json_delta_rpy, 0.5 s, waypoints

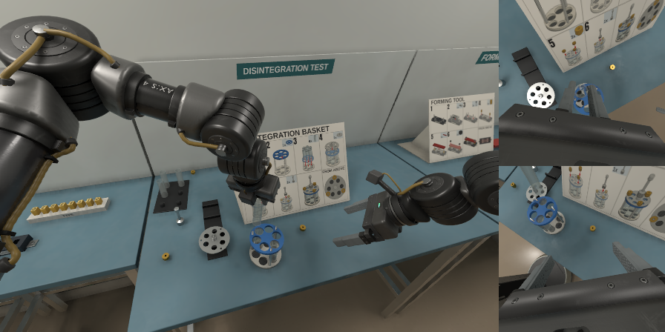R 495 -210 145, 28 55 -79, 89 -46 0, 110. L 525 15 190, 41 -14 -90, -33 -94 0, 24. Base. Camera 137 8 584, 80 7 -59, 9 -100 0

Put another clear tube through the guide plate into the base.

{"right": {"position": {"x": -0.6, "y": -0.1, "z": 0.7}}, "left": {"position": {"x": -18.4, "y": -58.7, "z": -15.9}, "rotation": {"roll": 0.4, "pitch": 1.6, "yaw": -1.0}, "grip": 0.00}}
